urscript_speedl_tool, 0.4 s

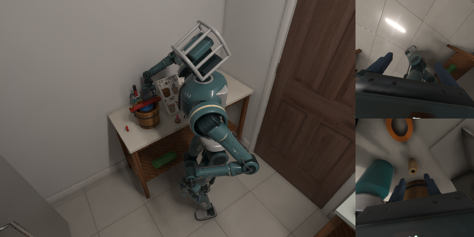R -295 1092 1444, 1 94 -34, 100 1 4, 48. L 6 1186 631, -3 100 2, -77 -4 63, 110. Base. Camera 1939, -4 68 74, 100 6 0

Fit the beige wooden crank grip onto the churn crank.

speedl(in_tool([0.042, -0.003, 0.091, 0.00, 0.00, 0.00]), a=5) # right
rq_move(143) # right
speedl(in_tool([0.000, 0.000, 0.000, 0.00, 0.00, 0.00]), a=5) # left
rq_move(0) # left
set_base([0.000, 0.000, 0.000])
